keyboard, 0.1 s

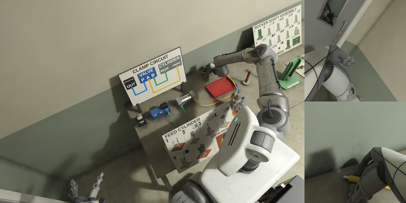R 218 1165 1018, -52 84 14, 25 0 97, 13, tips 16 30 122, 18 71 123, 7 47 80, -11 44 72. L -406 758 163, -25 32 91, 96 -1 27, 104, tips 9 10 133, 25 -112 135, 6 -113 135, -11 -113 131. Base. Camera 1990, -14 82 56, 99 17 0

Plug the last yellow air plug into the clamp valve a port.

R> x4 thumb 0 3 0 index 1 -2 0
